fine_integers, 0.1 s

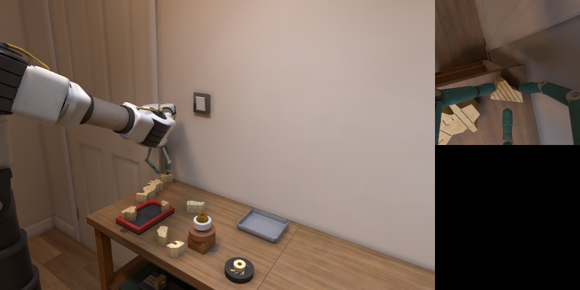R 652 160 864, 25 6 -97, 82 -55 17, 40, tips 0 -27 200, 23 13 200, -23 13 200. Base. Camera -67 -821 1394, 70 64 -31, 68 -73 4
65228,16010,86370,26842,14550,3821,3959,0,-2650,19968,2252,1307,19966,-2257,1300,19973,0,0,0

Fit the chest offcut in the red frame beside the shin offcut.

65272,16073,85144,26911,14568,3907,3976,0,-2655,19965,2235,1325,19959,-2239,1311,19965,7,-3,0
